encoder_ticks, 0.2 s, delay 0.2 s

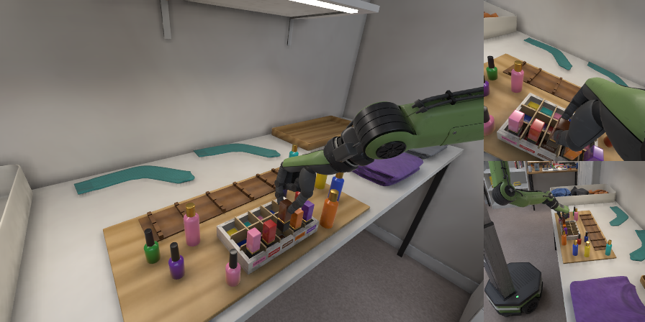R joints -28 32 105 -41 67, 347 -347 130, 17 17 -97, 78 -62 3, 7, tips 16 32 124, 15 63 125, 7 45 64, -10 43 56. Torso joints 920. Base. Camera 340 46 418, 24 -86 -45, -96 -28 3
1724,2412,3239,1576,2812,7,16,32,124,15,63,125,7,45,64,-10,43,56,920,0,0,2048

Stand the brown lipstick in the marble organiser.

1741,2391,3199,1599,2789,0,17,47,119,18,48,120,7,45,64,-10,43,56,920,0,0,2048
